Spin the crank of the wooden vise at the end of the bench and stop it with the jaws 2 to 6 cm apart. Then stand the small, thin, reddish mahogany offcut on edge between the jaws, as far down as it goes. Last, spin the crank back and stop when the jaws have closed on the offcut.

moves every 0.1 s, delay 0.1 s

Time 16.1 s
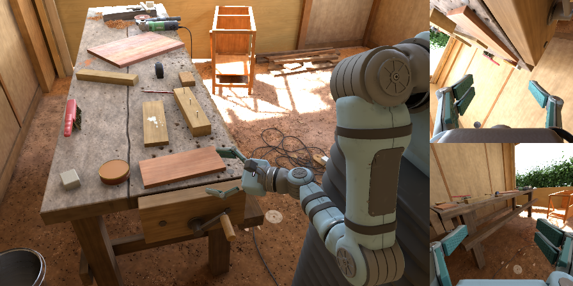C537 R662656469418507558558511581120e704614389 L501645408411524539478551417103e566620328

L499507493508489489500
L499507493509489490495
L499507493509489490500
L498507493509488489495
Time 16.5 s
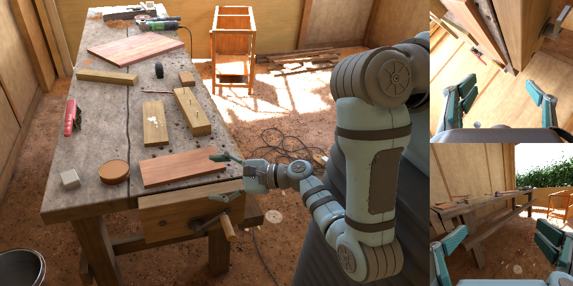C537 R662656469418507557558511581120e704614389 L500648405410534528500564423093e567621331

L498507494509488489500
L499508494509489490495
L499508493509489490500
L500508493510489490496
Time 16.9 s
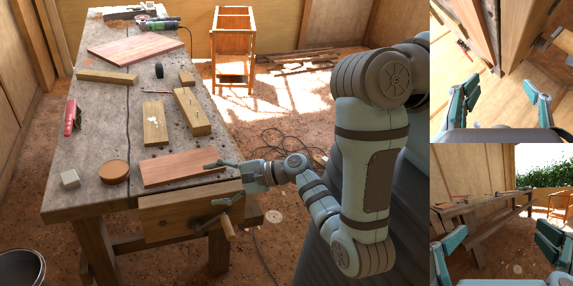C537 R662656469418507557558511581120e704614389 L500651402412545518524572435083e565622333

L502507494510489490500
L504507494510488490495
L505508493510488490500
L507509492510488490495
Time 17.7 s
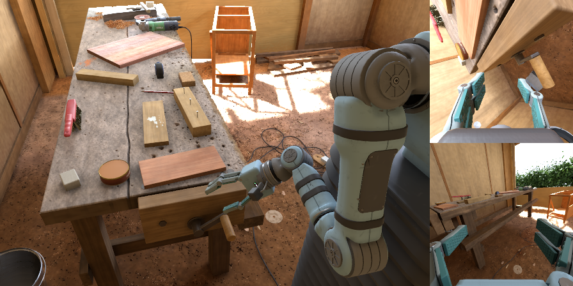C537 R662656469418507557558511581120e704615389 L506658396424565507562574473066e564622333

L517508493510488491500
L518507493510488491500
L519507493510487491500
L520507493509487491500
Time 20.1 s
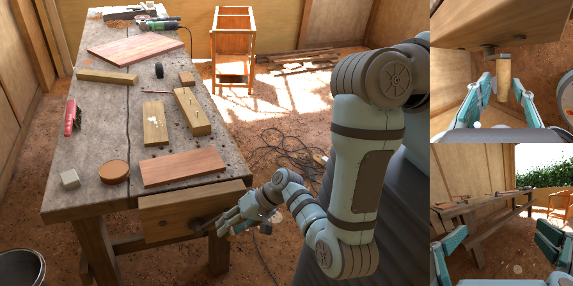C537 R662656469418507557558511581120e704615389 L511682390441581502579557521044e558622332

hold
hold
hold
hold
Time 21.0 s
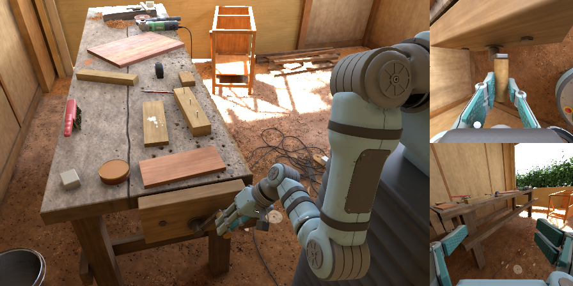C537 R662656469418507557558511581120e704615389 L507676389443582502581555522025e549620329

L465482490
L462489489
L460498489
L459506488
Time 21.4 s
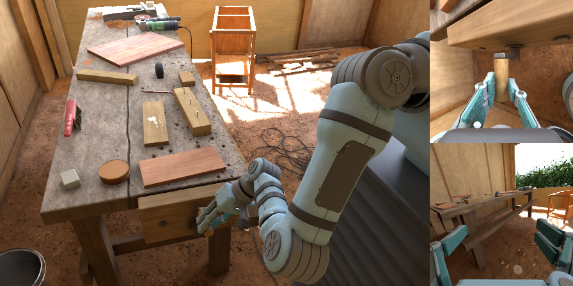C537 R662656469418507557558511581120e704615389 L492671384443582502580556522025e528610325

L458516488
L460526488
L463537489
L470545490
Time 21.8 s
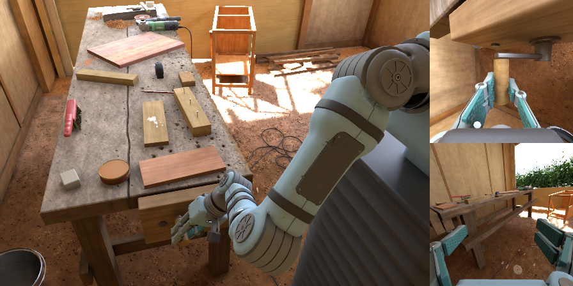C537 R662656469418507557558511581120e704614389 L475681380442581503580556522025e520606327

L479551493
L489551496499499501500
L500548499
L508546500
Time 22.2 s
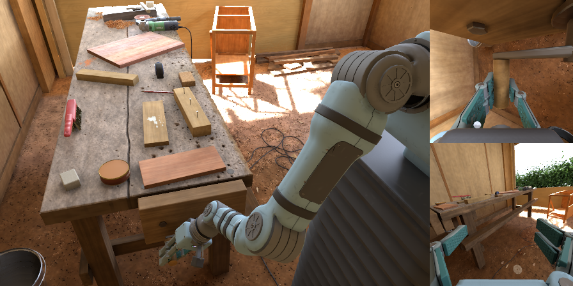C537 R663656469419507558558511581120e704614389 L469703378440580503578558521024e528617340

L517543503499499498504
L524537505
L530528507
L535521508
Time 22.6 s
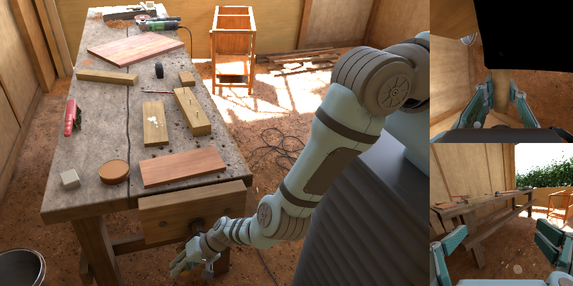C537 R662656469418507557558511581120e704615389 L478719380441581502579557521024e536623354

L537512508500500500500
L540504509
L542494510
L541485511
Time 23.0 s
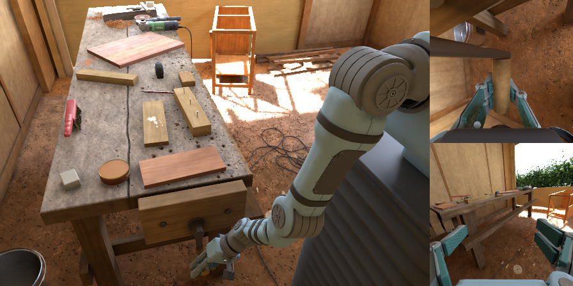C537 R662656469418507558558511581120e704615389 L493721384442581501579557521024e545626353

L541475511
L538467510
L532458509
L525451507
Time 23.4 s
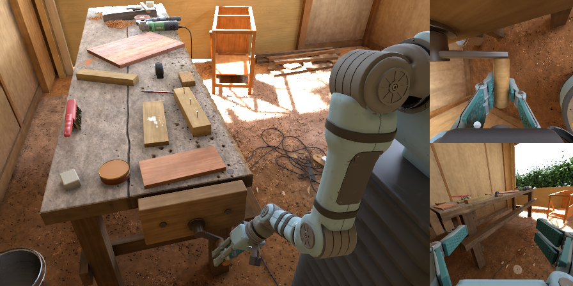C537 R662656469418507558558511581120e704615389 L510708388442582501580556521025e557625341

L514448504
L505448502
L496449500
L488454498
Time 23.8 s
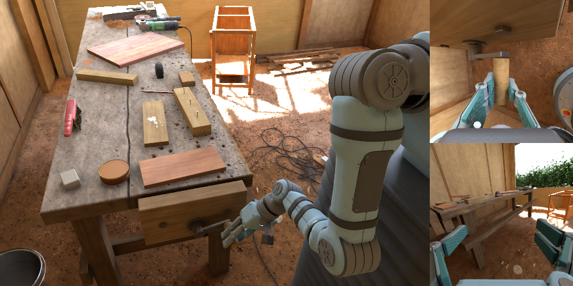C537 R662656469418507557558511581120e704615389 L512687388443582501580555522025e559622332

L480460495
L474468494
L469475492
L465483492500500503490
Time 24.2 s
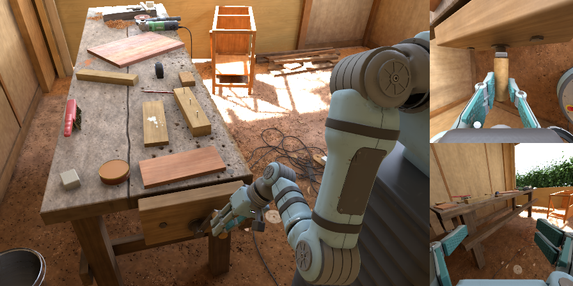C537 R662656469418507557558511581120e704614389 L503673386443582502580556522025e542617325

L461492490
L459501490
L457511489
L458520489
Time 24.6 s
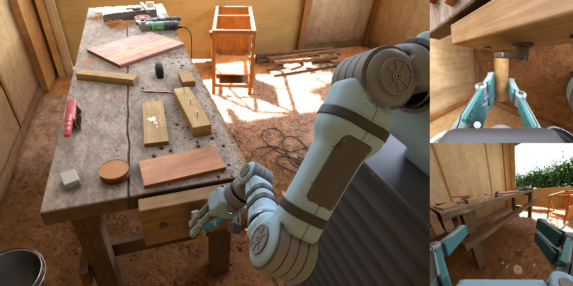C537 R662656469418507557558511581120e704615389 L486673381442581503580556522025e523606323

L461530489
L464539490
L474546493
L482550495
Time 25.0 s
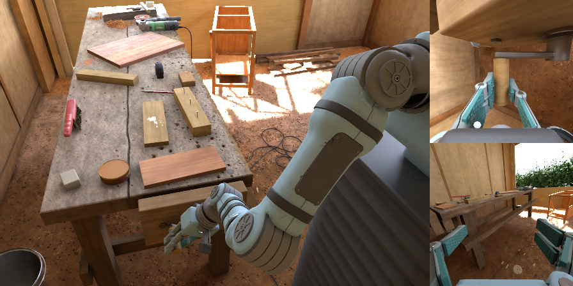C537 R662656469418507557558511581120e704615389 L471689377441581503579557522024e522609329

L493551497499499501504
L502548499
L511547502
L518541504
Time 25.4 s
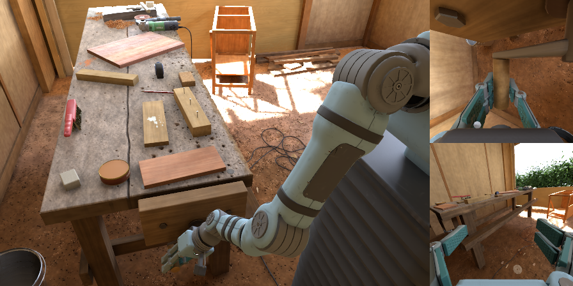C537 R663656469418507558558511581120e704614389 L471709377440580502578558521024e531620344

L526534506
L532526507
L536518509500500499500
L538510509
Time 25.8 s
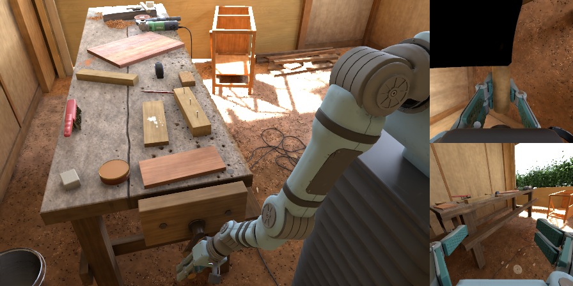C537 R662656469418507557558511581120e704615389 L483721380441581502579557521024e539624353

L540501510
L541492510
L541482511
L541473511
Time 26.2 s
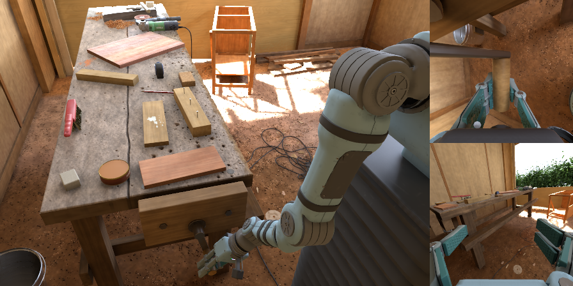C537 R662656469418507558558511581120e704615389 L500719384442582501580556522024e550626348

L536463510
L530455508
L520450506
L511448504
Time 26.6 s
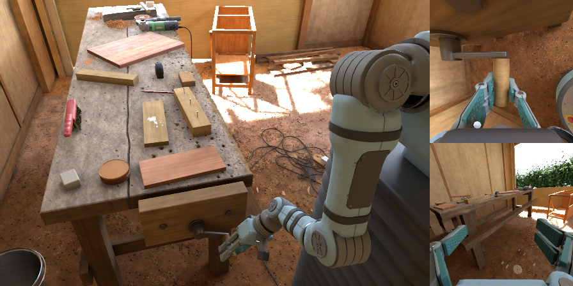C537 R662656469418507557558511581120e704615389 L513701387442582501580556521025e560624336

L501449501
L492452499
L483457496
L476463495
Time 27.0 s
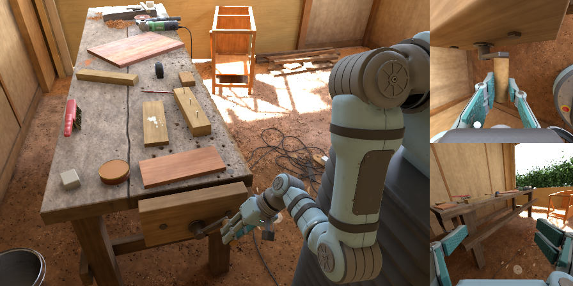C537 R662656469418507557558511581120e704615389 L511681386443582501581555522025e556620328

L470471493
L466478492
L462487491500500503490
L460496490
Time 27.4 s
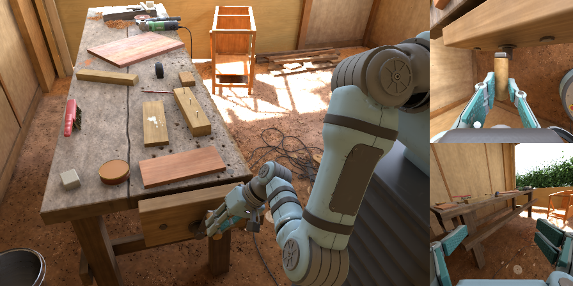C537 R662656469418507557558511581120e704615389 L499671383443582502580555522025e535612323

L457505489
L457513489
L459524489
L460534489
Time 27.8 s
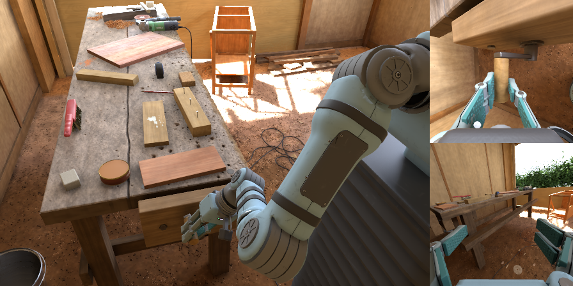C537 R662656469418507557558511581120e704615389 L481676378442581503580556522025e520603323

L467543491499499502504
L476548493499499501492
L486551495499499501494
L495549498
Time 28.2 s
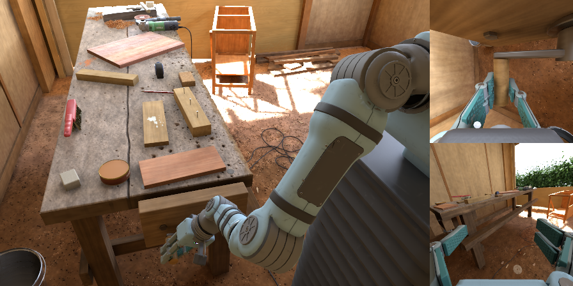C537 R662656469419507558558511581120e704614389 L470696375441581503579557521025e525612332

L505547500499499500492
L513545502499499499504
L522540504
L526531506
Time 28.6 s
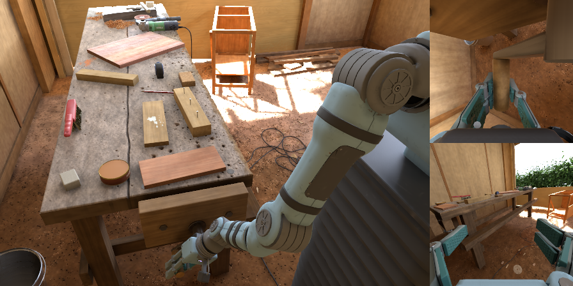C537 R662656469418507557558511581120e704615389 L474715376440580503579558521024e534622347

L519519504
L509507502
hold
hold
